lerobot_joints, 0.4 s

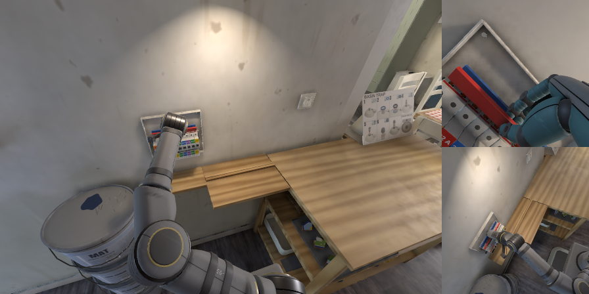R joints -68 61 -96 82 -97 -41 155, 648 139 1130, 41 -2 -91, 91 -2 41, 1, tips 13 32 103, 18 46 105, 4 46 104. Torso joints 541. Base. Head -17 38. Camera 21 134 1526, 75 -23 -62, -29 -96 0
{"j1.pos": -67.8, "j2.pos": 60.7, "j3.pos": -95.8, "j4.pos": 81.9, "j5.pos": -96.9, "j6.pos": -40.9, "j7.pos": 154.7, "grip.pos": 1, "thumb_x.pos": 13.1, "thumb_y.pos": 32.4, "thumb_z.pos": 103.5, "index_x.pos": 17.9, "index_y.pos": 45.6, "index_z.pos": 105.0, "middle_x.pos": 4.0, "middle_y.pos": 46.3, "middle_z.pos": 104.3, "t1.pos": 541.4, "forward.pos": 0.0, "left.pos": 0.0, "turn_left.pos": 0.0, "pan.pos": -17.0, "tilt.pos": 38.5}

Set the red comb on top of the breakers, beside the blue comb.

{"j1.pos": -68.0, "j2.pos": 60.4, "j3.pos": -96.5, "j4.pos": 81.6, "j5.pos": -97.5, "j6.pos": -41.6, "j7.pos": 155.2, "grip.pos": 5, "thumb_x.pos": 13.1, "thumb_y.pos": 31.1, "thumb_z.pos": 103.6, "index_x.pos": 17.8, "index_y.pos": 46.8, "index_z.pos": 105.1, "middle_x.pos": 3.9, "middle_y.pos": 47.4, "middle_z.pos": 104.4, "t1.pos": 541.4, "forward.pos": 0.0, "left.pos": 0.0, "turn_left.pos": 0.0, "pan.pos": -16.9, "tilt.pos": 38.5}
